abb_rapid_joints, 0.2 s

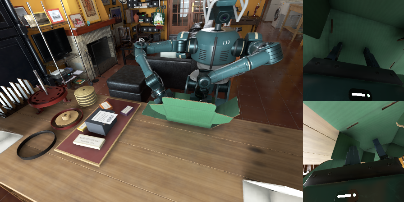R joints 98 50 -113 91 -53 44 -52, 534 -157 907, 18 62 -76, -96 28 0, 0. L joints 104 4 -118 85 -78 64 -102, 466 -28 866, 10 0 -99, 2 -100 0, 66. Torso joints 350. Base. Camera 1153 -19 1450, -74 -32 -59, -35 93 -6
T_ROB_R: MoveAbsJ [98.1,49.8,-112.5,90.9,-52.7,43.6,-51.7], vmax, fine, tool0;
T_ROB_R: g_MoveTo 0.0;
T_ROB_L: MoveAbsJ [104.1,3.5,-117.9,85.3,-78.4,64.0,-101.8], vmax, fine, tool0;
T_ROB_L: g_MoveTo 66.2;
Set_torso [349.5];
Set_base [0.0,0.0,0.0];

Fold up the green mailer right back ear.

T_ROB_R: MoveAbsJ [97.8,46.6,-114.4,90.7,-55.4,38.3,-45.2], vmax, fine, tool0;
T_ROB_L: MoveAbsJ [102.9,3.1,-118.6,84.8,-79.1,62.9,-101.6], vmax, fine, tool0;
T_ROB_L: g_MoveTo 66.3;
Set_base [0.1,-0.1,0.0];
